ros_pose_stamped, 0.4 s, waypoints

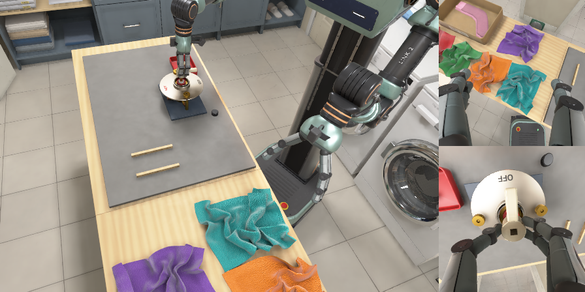R 409 -396 162, 14 6 -99, 45 89 11, 28, tips 0 -22 145, 12 23 146, -12 24 146. L 602 239 349, 58 0 -81, 0 -100 0, 126, tips 0 75 145, 12 -74 147, -12 -74 147. Base. Camera 1025 380 933, -47 -41 -78, -72 69 7
right_pose: {position: {x: 0.4094, y: -0.3955, z: 0.1620}, orientation: {x: 0.234, y: 0.969, z: 0.044, w: 0.060}}
right_gripper: {position: 0.0280}
right_thumb: {thumb_x: 0.0000, thumb_y: -0.0218, thumb_z: 0.1445}
right_index: {index_x: 0.0115, index_y: 0.0231, index_z: 0.1462}
right_middle: {middle_x: -0.0115, middle_y: 0.0236, middle_z: 0.1464}
left_pose: {position: {x: 0.6019, y: 0.2388, z: 0.3493}, orientation: {x: -0.953, y: 0.000, z: -0.304, w: 0.001}}
left_gripper: {position: 0.1261}
left_thumb: {thumb_x: 0.0000, thumb_y: 0.0751, thumb_z: 0.1454}
left_index: {index_x: 0.0115, index_y: -0.0741, index_z: 0.1465}
left_middle: {middle_x: -0.0115, middle_y: -0.0741, middle_z: 0.1465}
base: {forward: 0.0000, left: 0.0000, turn_left: 0.000}

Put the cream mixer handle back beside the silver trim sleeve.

right_pose: {position: {x: 0.4132, y: -0.3946, z: 0.1590}, orientation: {x: 0.235, y: 0.972, z: 0.009, w: 0.004}}
right_gripper: {position: 0.0131}
right_thumb: {thumb_x: 0.0000, thumb_y: 0.0106, thumb_z: 0.1280}
right_index: {index_x: 0.0115, index_y: -0.0047, index_z: 0.1345}
right_middle: {middle_x: -0.0115, middle_y: -0.0044, middle_z: 0.1354}
left_pose: {position: {x: 0.6031, y: 0.2389, z: 0.3488}, orientation: {x: -0.953, y: 0.000, z: -0.304, w: 0.001}}
base: {forward: 0.0001, left: 0.0001, turn_left: 0.000}
